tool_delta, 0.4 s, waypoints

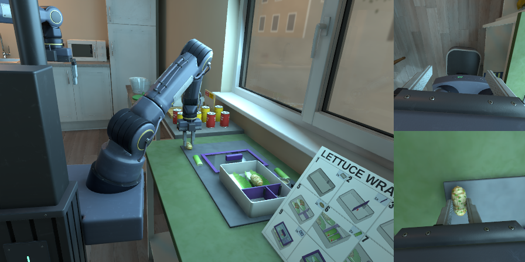R -17 494 1140, 0 100 0, 95 0 32, 27. L -518 187 967, 0 100 0, 98 0 18, 110. Base. Camera 530, 2 35 94, 100 -5 0

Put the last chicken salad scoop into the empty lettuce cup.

R499500473500500500498 L500500500500500500500 B500500500
